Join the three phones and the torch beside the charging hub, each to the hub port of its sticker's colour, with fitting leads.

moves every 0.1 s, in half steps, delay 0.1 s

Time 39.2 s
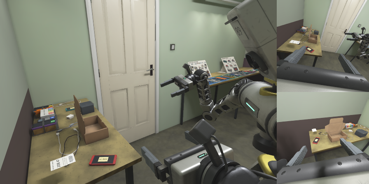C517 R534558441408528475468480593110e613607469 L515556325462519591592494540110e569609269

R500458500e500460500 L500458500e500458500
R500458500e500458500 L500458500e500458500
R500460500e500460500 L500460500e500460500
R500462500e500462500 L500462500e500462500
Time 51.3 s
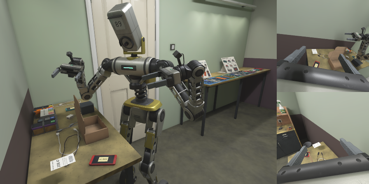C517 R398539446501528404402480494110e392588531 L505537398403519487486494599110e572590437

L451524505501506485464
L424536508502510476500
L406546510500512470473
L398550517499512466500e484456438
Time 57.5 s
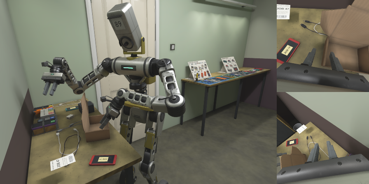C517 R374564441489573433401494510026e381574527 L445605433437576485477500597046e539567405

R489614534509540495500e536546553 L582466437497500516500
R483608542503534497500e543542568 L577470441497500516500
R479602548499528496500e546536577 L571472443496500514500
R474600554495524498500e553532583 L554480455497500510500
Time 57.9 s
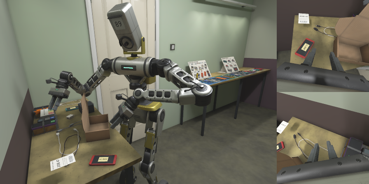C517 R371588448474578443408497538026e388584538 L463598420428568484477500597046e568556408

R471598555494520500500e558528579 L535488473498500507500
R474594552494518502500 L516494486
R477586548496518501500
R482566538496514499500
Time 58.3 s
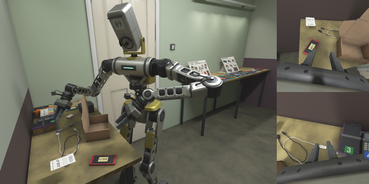C517 R365609460465575444414499552026e401590555 L469595414425564483478500597046e581549413

R488542526498508501500
R494520513500504500500
R499506503
hold
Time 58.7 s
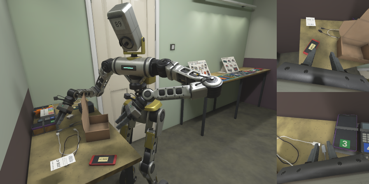C517 R362617465462574445418500557026e407592561 L469595414425564483477500597046e581549413

hold
R504518501500498500500
R511538502
R511544502500498500500
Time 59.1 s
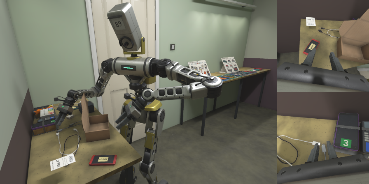C517 R363620465463574445417500556026e408592562 L469595414425564483477500597046e581549413

R509540501
R503536501501498502500
R503530501
R500518500
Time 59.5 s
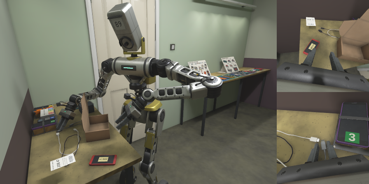C517 R365629465463574444416499555026e412594563 L469595414425564483477500597046e581549413

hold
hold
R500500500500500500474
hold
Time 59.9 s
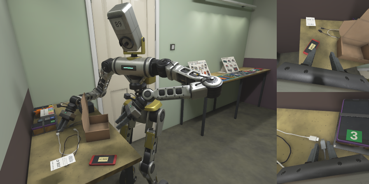C517 R365630465463574444416499555023e412594563 L469595414425564483477500597046e581549413

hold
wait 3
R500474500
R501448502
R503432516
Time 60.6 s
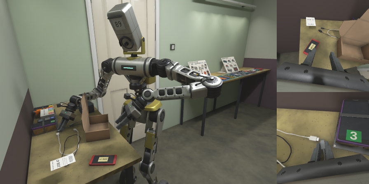C517 R365628465463574444416499555015e412594563 L469595414425564483477500597046e581549413

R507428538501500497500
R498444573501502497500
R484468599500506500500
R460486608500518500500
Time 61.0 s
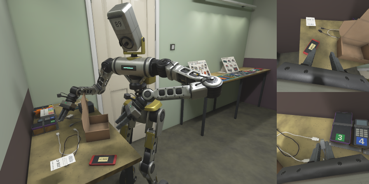C517 R365614474463575445417500555016e410587571 L469595414425564483477500597046e581549413

R438494607498530501500
R434504608499542503500 L500500500
R442510605501548502500
R451520579503540501500
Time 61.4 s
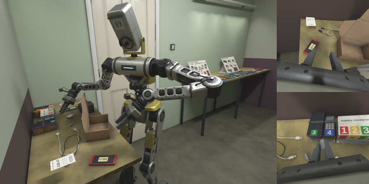C517 R354612498452574453430500571015e421583582 L469595414425564483477500597046e581549413

R459530546502526499500
R469534513500512500500
R479532495
R489520493
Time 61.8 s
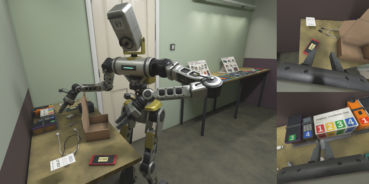C517 R345618509444574464446500584015e425586581 L469595414425564483477500597046e581549413

hold
hold
hold
R497500499
R492498496
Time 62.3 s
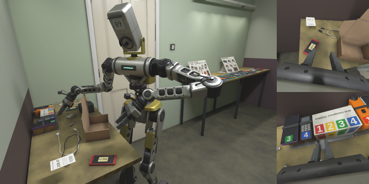C517 R343620508443574464446500584015e424587579 L469595414425564483477500597046e581549413

R490498495500502500500
R492498494
R494500496
R492500496
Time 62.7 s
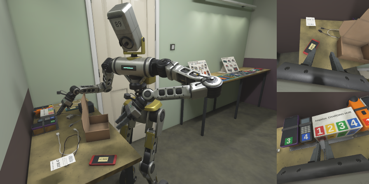C517 R341620507443574465447500585015e423588578 L469595414425564483477500597046e581549413

R492500494
R489500493
R487500492
R484500491
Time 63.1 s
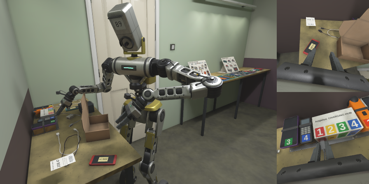C517 R341620507443575465447500585015e421588578 L469595414425564483477500597046e581549413

R481500488497500503500
R476500487496500506500
R473500484
R471500483496500508500
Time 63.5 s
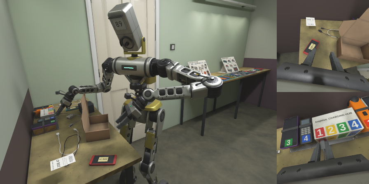C517 R340620507444575465447500585015e420588577 L470595415425564483477500597046e581549413

R468500482494500508500
R465500480493498509500
R465500479
R495506498500500500500
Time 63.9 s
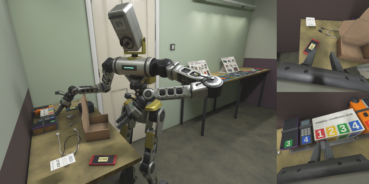C517 R340620506444575464447500585015e420588577 L470595415425564483477500597046e581549413

hold
hold
hold
R494506496
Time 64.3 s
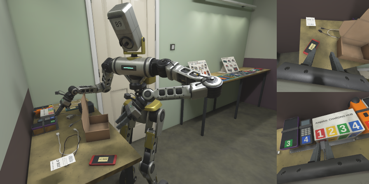C517 R340620506444575464447500585015e420588577 L470595414425564483477500597046e581549413

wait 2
R497506499
hold
R500506500
hold
R500504500501500497500
R499504498
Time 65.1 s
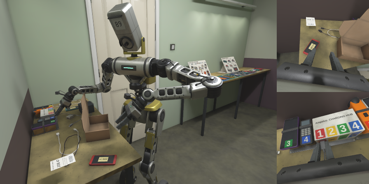C517 R340620506443574464447500585015e421588577 L469595414425564483477500597046e581549413

hold
R500500500500500500500
hold
hold
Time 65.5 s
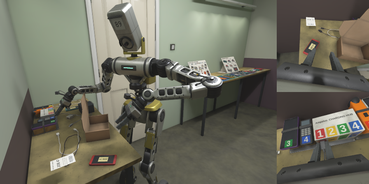C517 R340620506444575464447500585015e420588577 L469595414425564483477500597046e581549413

hold
hold
R500500500500500500511
hold
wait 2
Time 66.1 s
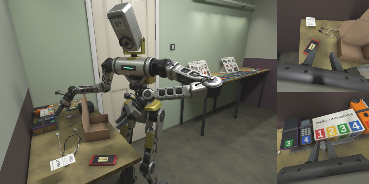C517 R339620506444574464447500585026e420588577 L469595414425564483477500597046e581549413

R503492503
R511476507
R528464501502492499500
R548460487502480499497
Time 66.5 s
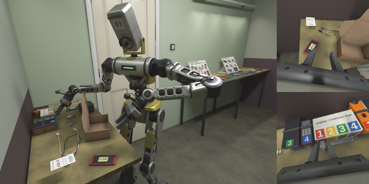C517 R341618507444574464447500585026e421587578 L469595414425564483477500597046e581549413

R563472469500466500500
R573496453500454500500
R579508447500448500500
R583508452499446498500
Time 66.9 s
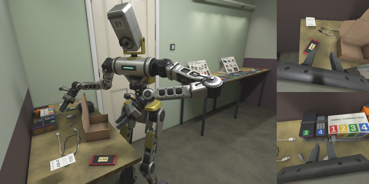C517 R354612501454575453428499569023e422582584 L469595414425564483477500597046e581549413

R585510466499448498500
R583516483498452501497e507462532
R569518497498462501497e508464529
R549518502499472498500
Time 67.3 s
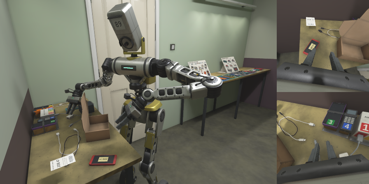C517 R372615493475575438407500536021e423575589 L469595414425564483477500597046e581549413

R529512503499484498500
R511504502500494500500
hold
hold
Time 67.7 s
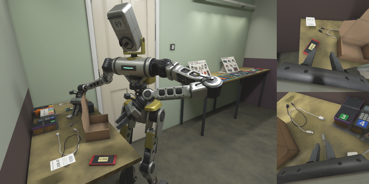C517 R380617494484574435403500523020e423572592 L469595414425564483477500597046e581549413

hold
R495516487
R491530474
R489536468
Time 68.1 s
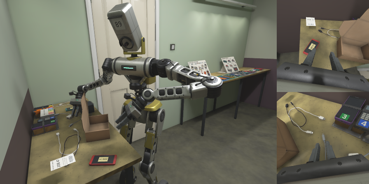C517 R379620492485575435403500523020e423573591 L469595414425564483477500597046e581549413

R489536468
R490532472500502500500
R491528475
R495524479
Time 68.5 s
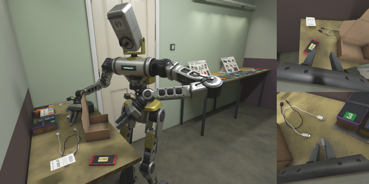C517 R377627485484575435403500524020e418579585 L469595414425564483477500597046e581549413

R497520484
R497510492
R499502498
R499502498500500500480
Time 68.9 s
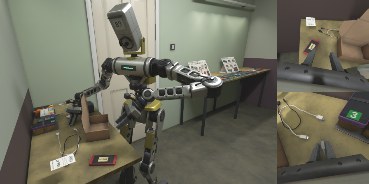C517 R376630482484575435403500524020e417582582 L469595414425564483477500597046e581549413

hold
hold
hold
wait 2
R501478502
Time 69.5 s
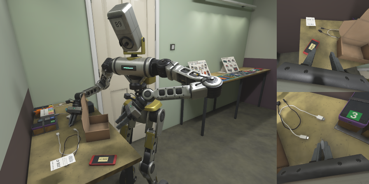C517 R376630482484574435403500524011e417582582 L469595414425564483477500597046e581549413

R499450504
R491432516
R476430534
R453446559500502500500
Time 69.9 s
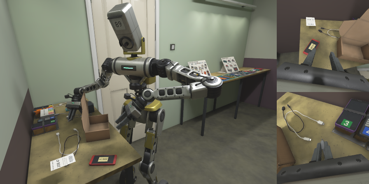C517 R374619485484575435403500524011e416578584 L469595414425564483477500597046e581549413

R430464578500506500500
R419478588500516500500
R416488593500528500500e536512506
R416498600500542500500e544526499
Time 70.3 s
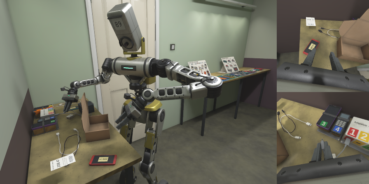C517 R359611502479575437405500533011e418571591 L469595414425564483477500597046e581549413

R417504601500552500500e538520499
R420506603503554501500
R422506604503550501500
R424508603500546500500
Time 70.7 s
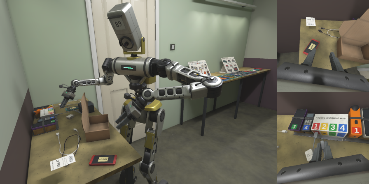C517 R341612525457575449424500565011e425575591 L469595414425564483477500597046e581549413

R429508593500542500500
R440516566501532502500
R453528534501520502500
R465532508501510502500
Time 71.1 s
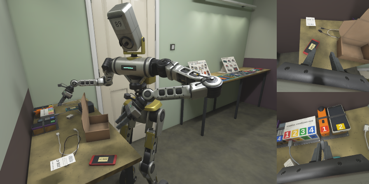C517 R327615542445575463444501583011e425576589 L469595414425564483477500597046e581549413

R476530493
R489518493
hold
hold
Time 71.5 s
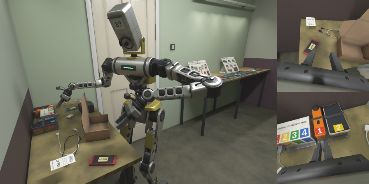C517 R322620542443574464447500585011e421579586 L469595414425564483477500597046e581549413

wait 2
R499500496501500497500
R496500495
R492500494
R492500494
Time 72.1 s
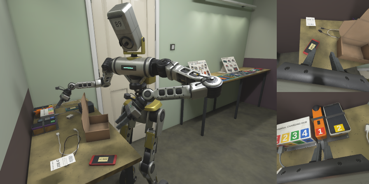C517 R322620541444575465447500585011e420578586 L469595414425564483477500597046e581549413

R492500494
R492500494
R489498493
R487498492
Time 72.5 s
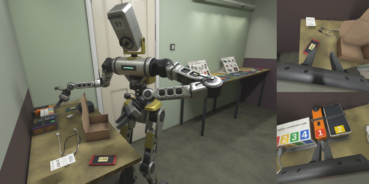C517 R321620540445576465447500585011e418578586 L469595414425564483477500597046e581549413

R483498489
R481498488498500505500
R478500485496500508500
R475500483496500508500
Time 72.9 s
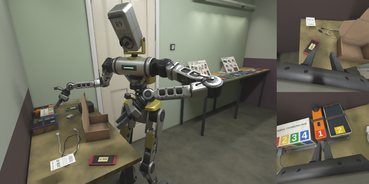C517 R320620540445576465447500585011e417578585 L470595415425564483477500597046e581549413

R471500483496500508500
R467500480
R464500477494500508500
R461500474
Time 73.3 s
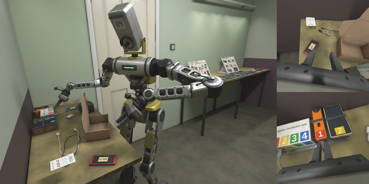C517 R319620540445576465447500585011e417578585 L470595415425564483477500597046e581549413

R462500475495500510500
R495506498500500500500
hold
hold
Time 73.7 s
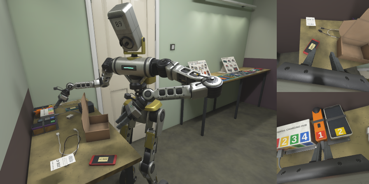C517 R319620539445575465447500585011e416578585 L469595414425564483477500597046e581549413

R494506496
hold
R495506498
hold
R497506499
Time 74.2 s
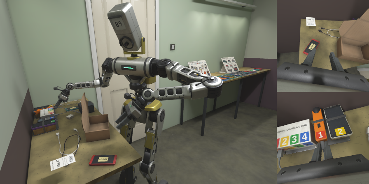C517 R319620539444575464447501585011e417578585 L469595414425564483477500597046e581549413

R498506501
hold
hold
R500502500
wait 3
R500502500500500500511
hold
hold
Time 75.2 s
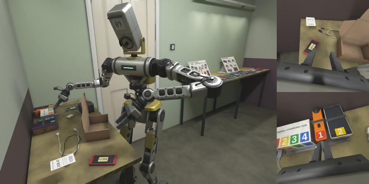C517 R319620539444575464447501585022e417578585 L469595414425564483477500597046e581549413

hold
R503490503
R510472509502500499500
R511460526500506500503
